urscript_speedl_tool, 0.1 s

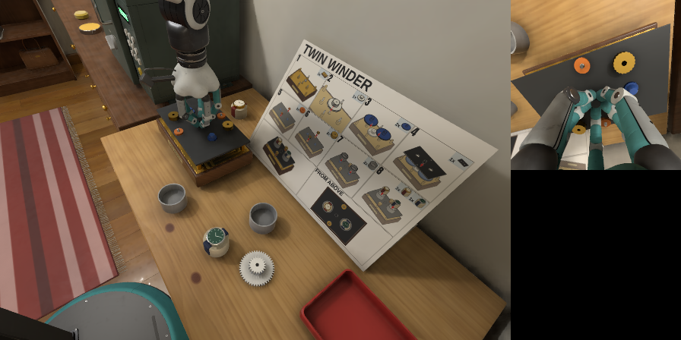R -116 410 516, 0 100 0, 61 0 79, 11, tips 0 -13 147, 12 -4 147, 8 11 147, -8 11 146, -13 -4 147. Camera 505, 4 76 65, 100 -5 0

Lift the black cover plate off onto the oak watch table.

speedl(in_tool([0.007, 0.000, -0.060, 0.00, 0.00, 0.00]), a=5)
rq_move(255)
set_thumb([0.000, 0.000, 0.000])
set_index([0.000, 0.000, 0.000])
set_middle([0.000, 0.000, 0.000])
set_ring([0.000, 0.000, 0.000])
set_little([0.000, 0.000, 0.000])
